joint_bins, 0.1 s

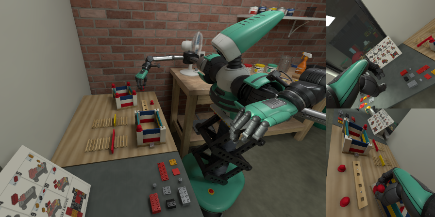R joints 116 85 -107 93 119 -59 -48, 517 -404 907, 4 3 -100, 69 73 5, 14, tips 15 32 124, 24 59 125, 6 62 125, -10 41 57, -21 41 52. L joints 109 128 -59 132 106 -69 8, 335 435 1110, 26 1 -97, -97 1 -26, 17, tips 15 -31 124, 24 -62 126, 6 -63 126, -10 -40 66, -21 -39 60. Torso joints 188. Base. Camera 619 693 1385, -21 -83 -52, -97 22 3

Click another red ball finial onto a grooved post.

128 123 130 142 105 138 167 0 128 128 128 128 128 128 128 128 128 128 128 128 128 128 128 128 128 128 128 128 128 128 45 128 128 128 128 128 128 128 128 128 128 128 128 128 128 128 128 128 128 128
